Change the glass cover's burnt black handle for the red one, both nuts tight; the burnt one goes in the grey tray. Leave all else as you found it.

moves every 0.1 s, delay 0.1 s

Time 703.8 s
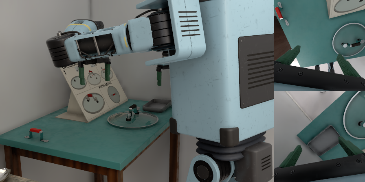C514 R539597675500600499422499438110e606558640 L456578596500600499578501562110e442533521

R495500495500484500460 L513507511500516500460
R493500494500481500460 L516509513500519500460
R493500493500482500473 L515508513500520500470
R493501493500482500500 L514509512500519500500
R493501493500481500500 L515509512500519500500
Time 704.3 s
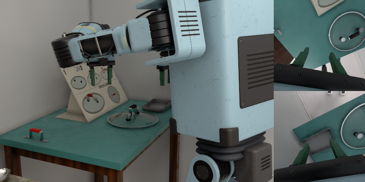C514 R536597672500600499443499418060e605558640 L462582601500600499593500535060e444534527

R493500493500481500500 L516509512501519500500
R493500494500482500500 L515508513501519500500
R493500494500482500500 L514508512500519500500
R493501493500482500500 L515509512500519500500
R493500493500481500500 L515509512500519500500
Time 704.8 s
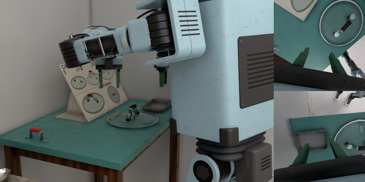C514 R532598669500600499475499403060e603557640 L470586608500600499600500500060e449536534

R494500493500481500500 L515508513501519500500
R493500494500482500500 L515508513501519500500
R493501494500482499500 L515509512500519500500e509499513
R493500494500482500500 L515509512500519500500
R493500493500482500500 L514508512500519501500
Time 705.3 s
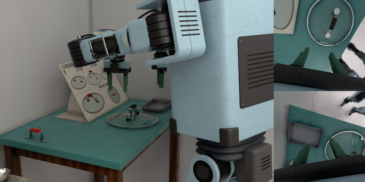C514 R528598665500600500510499401060e601555641 L479591614500600499593499464060e454537541

R493500493500481500500 L514508512501519500500
R493501493500481500500 L515508513501519500500
R493501494500482500500 L515509512500519500500
R493500494500482500500 L515509512500519500500
R494500494500481500500 L514508511500517500500
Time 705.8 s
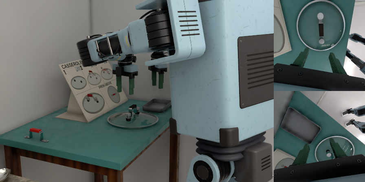C514 R525598662500600500544500410060e598554641 L487596621500600500574500433060e461538548

R494501493500481500500 L512507509500515500500
R493500493500482500500 L507504506501509500500
R492500493500482500500
R492500493500482500500
R494500494500483500500
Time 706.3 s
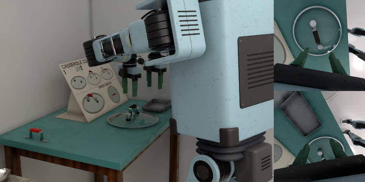C514 R521598658500600500573500431060e596553641 L491598624500600500561500421060e465539552

R497500497500489500500
hold
hold
L497512495500506500474
L495525491500512500500
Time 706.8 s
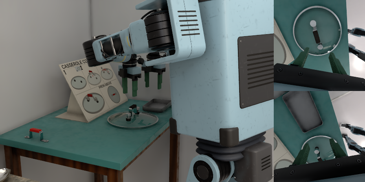C514 R520598657500600500581500441060e595552641 L491599624500600501561500420059e465539552

L495535491500512500500
L496539494500509500500e503514495
R500500500 L498536497500505500500
L500530499
L500523499
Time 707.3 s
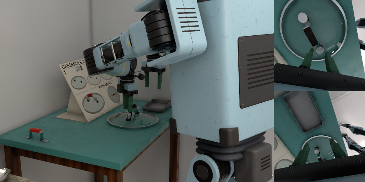C514 R519598657500600500581500441060e595552641 L489617621501600500547500412034e466546549

L500515500
hold
L500502500
hold
L500500500
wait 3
L501500501
hold
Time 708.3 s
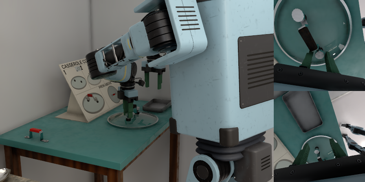C514 R520598657500600500581500441060e594552641 L489623621501600500547500412034e468549549

hold
hold
L500500499500500500481
hold
hold
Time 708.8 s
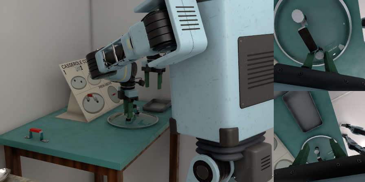C514 R520598657500600500581500441060e594552641 L489623621501600500547500412024e468549549

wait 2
L499501500
L499501500500488500500
L499501500500465500500
L499501500499449500500
L500501500499445500500e502505499
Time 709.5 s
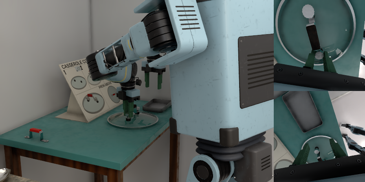C514 R520598657500600500581500441060e595552641 L489623621500600500573500432023e468551549

L500501500500445499500
L500502500500445499500
L500501500500453499500
L500500500500469499500
L500500500500497499510
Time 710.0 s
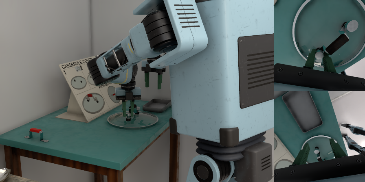C514 R520598657500600500581500441060e594552641 L489623621499600500598501519023e469554548

L500500500500529499508e497493502
L500500500500549500500
L500499500500555500500
L501500500500556500500
L500500500500556501500
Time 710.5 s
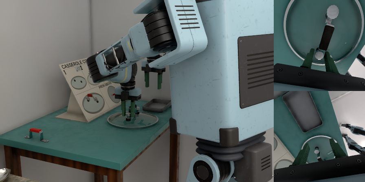C514 R520598657500600500581500441060e594552641 L489623621500600500589500454031e469552548

L500499500500546500500
L501500500500530500500e498494502
L500500500500503500487
L500500500500471500500
L500500500500451500500
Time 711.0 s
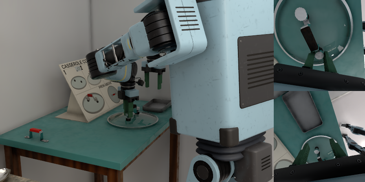C514 R519598657500600500581500441060e594552641 L489623621500600500559500419024e468549549

L500500500500444499500
L500500500500444499500e502505498
L500500500500445499492
L500500500500454499500
L500500500500470499500
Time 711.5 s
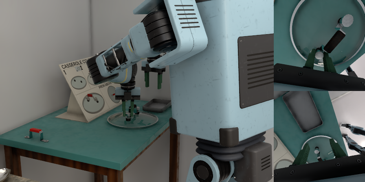C514 R520598657500600500581500441060e595552641 L489623621500600500600500507023e469553548

L500500500500497500510
L501500500500528500508
L501500500500549500500
L500500500500555500500e496490503
L499500500500556500500
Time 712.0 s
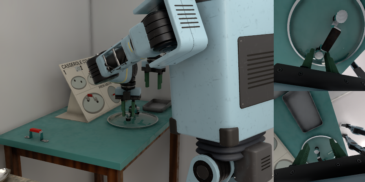C514 R520598657500600500581500441060e594552641 L489623621500600500596500473031e469553548

L499500500500556500500
L500500499500546500500
L501500500500529500500
L500500500500503500487
L500500500500471500500
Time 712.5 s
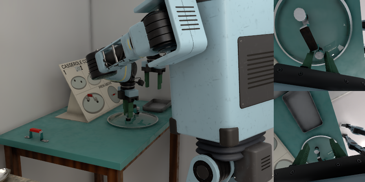C514 R519598657500600500581500441060e594552641 L489623621501600500551500414030e468550549

L500500500500451500500e501503499
L500500500500445500500
L500500500500445500492
L500500499500444499500
L500500499500453499500
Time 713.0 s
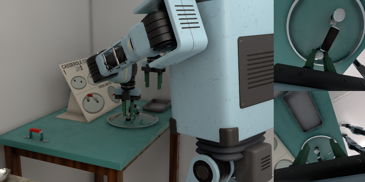C514 R519598657500600500581500441060e594552641 L489623621500600500599500487023e469552548

L500500500499470499500
L501500500499497499510e499497502
L501500500500529500508e496493502
L500500500500549500500
L500499500500555500500
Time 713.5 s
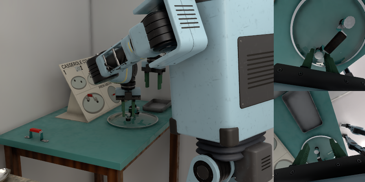C514 R520598657500600500581500441060e594553641 L489623621500600500600500494031e469553548

L500500500500555500500
L500500500501556500500
L500500500501546500500e497492501
L500500500500530501500
L500499500500503500487
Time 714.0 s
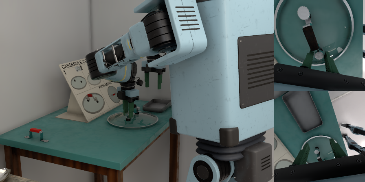C514 R519598657500600500581500441060e595552641 L489623621500600500554500416031e468550549

L501500500500471499500
L499501500500451500500
L500501500499445500500
L500501499499444499500e502506499
L500501499500444499492
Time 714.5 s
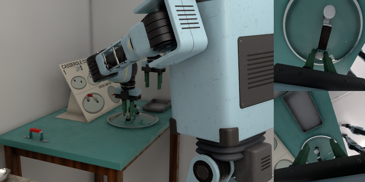C514 R519598657500600500581500441060e594552641 L489622621500600500595500467023e469552548

L500501499500454499500
L501500499500470499500
L501500499500485499500
L501500499500494499500
hold
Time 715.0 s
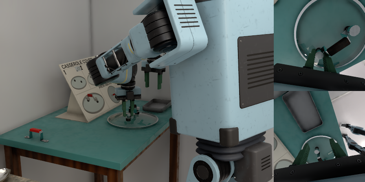C514 R519598657500600500581500441060e594552641 L489622621500600500596500527023e469554547

hold
L500500500500524500510
L500500500500547500508
L500500500500555500500e497490503
L500500500500555500500
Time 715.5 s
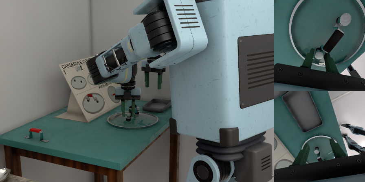C514 R520598657500600500581500441060e594552641 L489623621500600500599500483031e469553548

L500500500500555501500
L500500500500553501500
L500499501500539500500
L500500500500518500487
L500501500500486500500
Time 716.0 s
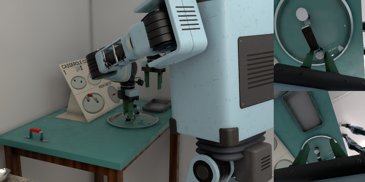C514 R520598657500600500581500441060e594552641 L489622621500600500551500414031e468550549

L500500500500459500500e500502499
L500500500500447499500
L500500500500444499500
L500500500500444499492
L500500500499447499500e503505499
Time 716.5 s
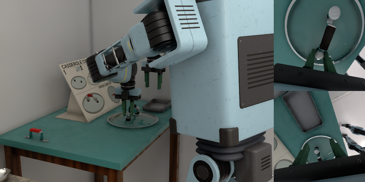C514 R519598657500600500581500441060e594552641 L489622621500600500597500478023e468552548

L500500500499462499500
L501500500500482499510
L501500500500513500508
L500500500500541500500
L500500500500553500500
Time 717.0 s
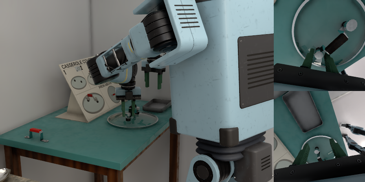C514 R520598657500600500581500441060e594552641 L489622621500600500600500504031e469553548

L499500500500555500500
L500500500501556500500e496491502
L500500500501553501500
L500500500500538501500
L501500500499518500487
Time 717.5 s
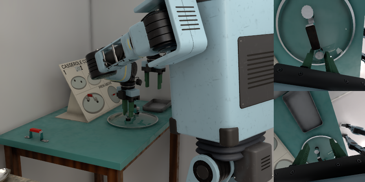C514 R519598657500600500581500441060e595552641 L489623621500600500558500419031e468549549

L500499500500487500500
L499500500500459500500
L500500500500446499500e501505498
L500500500500445499492
L500500500500445499500
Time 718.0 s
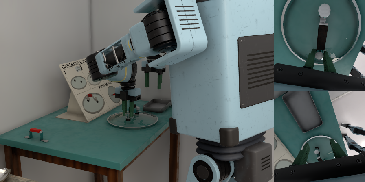C514 R519598657500600500581500441060e594552641 L489623621500600500591500458023e468551549

L500500500500447499500
L501500499500462499500
L501500499500482499510
L501500500500513499508
L500500500500540500500e497491503
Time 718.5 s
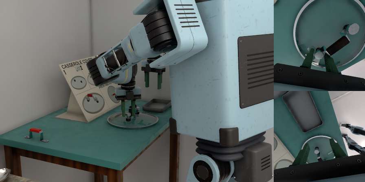C514 R519598657500600500581500441060e594552641 L489622621500600500598500520033e469554547

L500500500500553501500
L499499500500556501500
L500500500500556500500
L500500500500553500500
L500500500500538501500
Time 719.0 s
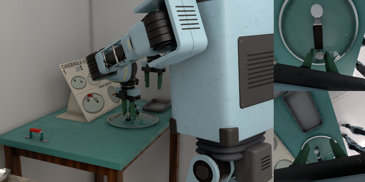C514 R520598657500600500581500441060e594552641 L489622621500600500571500429031e468550549

L500500500500518500487
L500500500500487500500e499499500
L500500500500459500500
L500500500500447500500
L500500500500445499500
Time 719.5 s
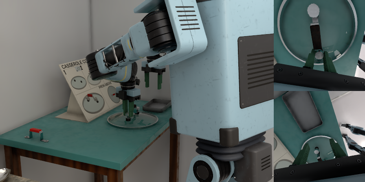C514 R520598657500600500581500441060e594552641 L489622621500600500580500440023e468550549

L500500500500444499492e502505498
L500500500500447499500
L500500500500461499500
L501500500500481499510
L501500500500513500508
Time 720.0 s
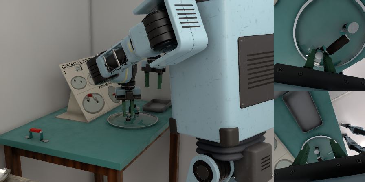C514 R520598657500600500581500441060e595552641 L489622621500600500598500522023e469553548

L501500500500541500500
L500500500500554500500
L499500500500556500500e496491503
L500500500500555500500
L500500500500552501500
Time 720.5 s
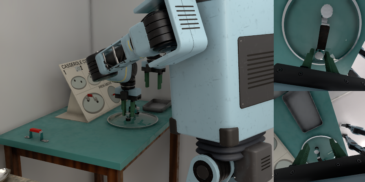C514 R519598657500600500581500441060e594552641 L489622621500600500584500445031e468551548

L500500500500539500500
L500500500500523500500
L500500500500510500500
hold
hold
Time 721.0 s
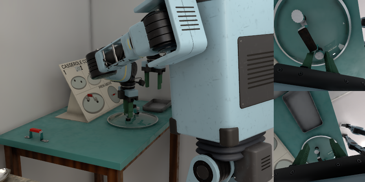C514 R519598657500600500581500441060e594552641 L489622621500600500546500411031e468549549

hold
L500500500500476500487
L500500500500453500500e500503499
L500500500500445500500
L500500500500445500500
L500500500500445499500
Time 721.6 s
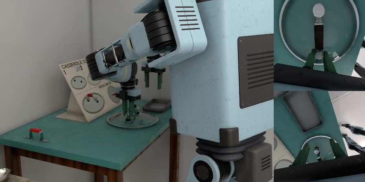C514 R520598657500600500581500441060e594553641 L489622621500600500586500449023e468551549

L500500500500447499492e503505498
L500500500500461499500
L501500500500482499510
L501500500500514500508
L501500500500541500500
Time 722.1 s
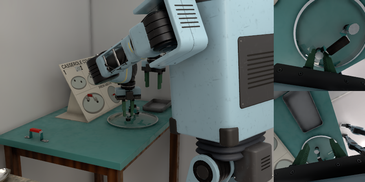C514 R520598657500600500581500441060e595552641 L489622621500600500597500523026e469553548

L499499500500553500500
L499500499500555500500
L500500500500555500500e496491503
L500500500500553500500
L500500500500539500500
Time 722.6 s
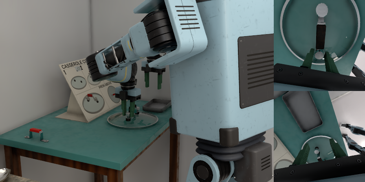C514 R519598657500600500581500441060e594552641 L489622621500600500577500437031e468550549

L500500500501518500487
L500500500500486500500
L500500500500459500500
L500500500500447500500e503504499
L500500500500445499500
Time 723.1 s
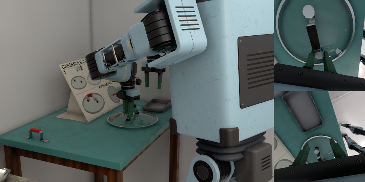C514 R520598657500600500581500441060e594552641 L489622621500600500573500432023e468550549

L500500500499444499492
L500500500499447499500
L501500500500462499500
L501500500500482499510
L501500500500513499508e497496501
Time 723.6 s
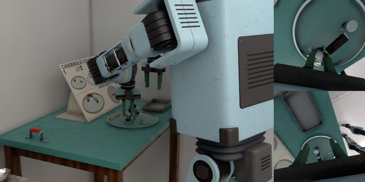C514 R519598657500600500581500441060e594552640 L489622621500600500598500518023e469554548

L500500500500541500500
L499500500501553501500
L500500500501555500500
L500500500500555500500
L500500500500553501500e498491503
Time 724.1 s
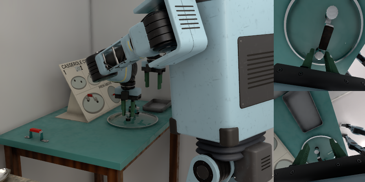C514 R519598657500600500581500441060e594552641 L489622621500600500589500454031e468551548

L500500500500539501500
L500499500500518500487
L500500500500487500500
L500500500500459500500
L500500500500446499500
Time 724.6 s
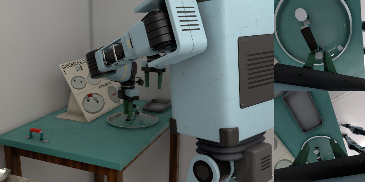C514 R520598657500600500581500441060e595552641 L489622621500600500559500419023e468549549

L500500500500444499500e501505498
L500500500500445499492
L500500500499448499500
L501500499499461499500
L501500500500481499510
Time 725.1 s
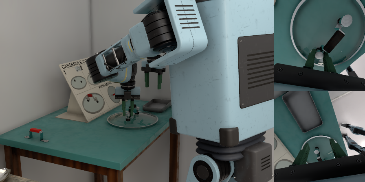C514 R519598657500600500581500441060e594552641 L489622621500600500600500507023e469553548

L501500500500514500508
L500500500500541500500
L500500500500553500500e496491502
L500501499500555500500
L500500500500556500500
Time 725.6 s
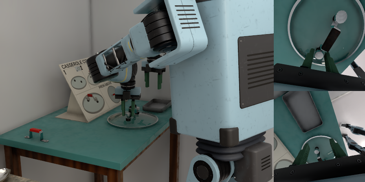C514 R520598657500600500581500441060e594552641 L489622621500600500596500473031e468552548

L500500500500553500500
L500500500501538500500
L500500500501518500487
L499500500500487500500e500498501
L500500501499459500500
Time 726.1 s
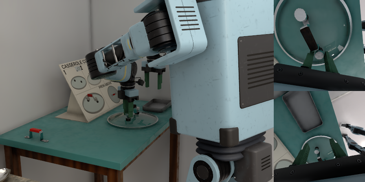C514 R520598657500600500581500441060e594552641 L489622621501600500551500414024e467550549

L500500500499446500500
L500499500500445499492
L500500500500445499500e501506498
L500500500500447499500
L501499500500461499500
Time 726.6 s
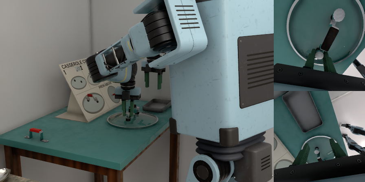C514 R519598657500600500581500441060e594552641 L489622621500600500599500487023e468552548

L501499500500478499500
L501499500500491499500
L500499500500497499500
hold
hold
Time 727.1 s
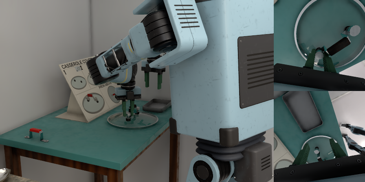C514 R519598657500600500581500441060e594552641 L489622621500600500596500527023e469554548

hold
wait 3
L500499500500523500510
L500499500500547500508
L500499500500555500500e496490502
L500501499500555500500
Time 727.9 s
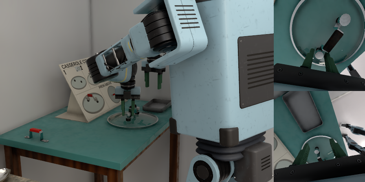C514 R520598657500600500581500441060e595552641 L489622621500600500599500483031e469552548

L500500500500555501500
L500500499500553501500
L501500500500539500500
L500500500500518500487
L500500500500486500500
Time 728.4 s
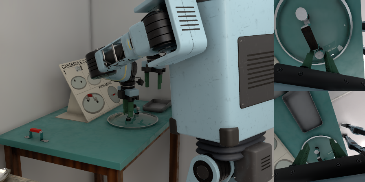C514 R520598657500600500581500441060e594552641 L489622621500600500552500414031e467549549

L500500500500459500500e500502499
L500500500500447499500
L500500500500444499500
L500500500500444499492
L500500500500448499500e503505499
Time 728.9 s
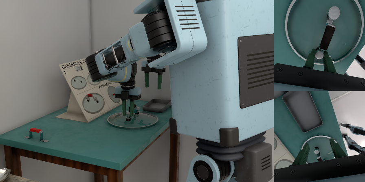C514 R519598657500600500581500441060e594552641 L489622621500600500598500478023e468551548

L500500500500462499500
L500500500500481499510
L500500500500513500508
L500500500500541500500
L500500500500553500500
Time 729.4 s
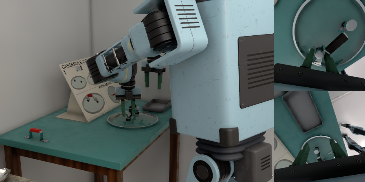C514 R520598657500600500581500441060e595552641 L489622621500600500600500504031e469553548

L500500500500556500500e496491503
L500500500500556501500
L500499500500552501500
L500499500500538500500
L500500500500518500487
